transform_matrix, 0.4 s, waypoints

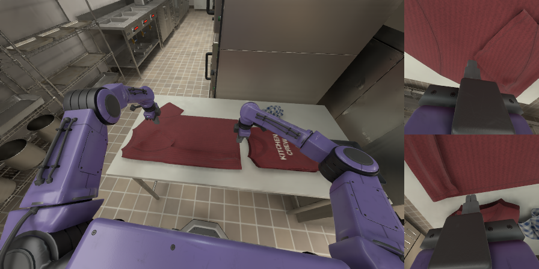R 581 -131 83, 0 0 -100, 100 3 0, 0. L 650 366 82, 10 0 -99, -99 -3 -11, 0. Base. Head 8 52. Camera 125 11 686, 61 9 -79, 14 -99 0
right matrix: -0.034 0.999 -0.001 0.581 0.999 0.034 0.001 -0.131 0.001 -0.001 -1.000 0.083; gripper: 0.000
left matrix: 0.034 -0.994 0.105 0.650 -0.999 -0.034 0.005 0.366 -0.001 -0.105 -0.994 0.082; gripper: 0.000
base: 0.000 0.000 0.000
head: 0.140 0.907

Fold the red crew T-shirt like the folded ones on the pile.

right gripper: 0.005
left matrix: 0.034 -0.994 0.105 0.650 -0.999 -0.033 0.005 0.365 -0.001 -0.105 -0.994 0.081
base: 0.023 0.000 0.002
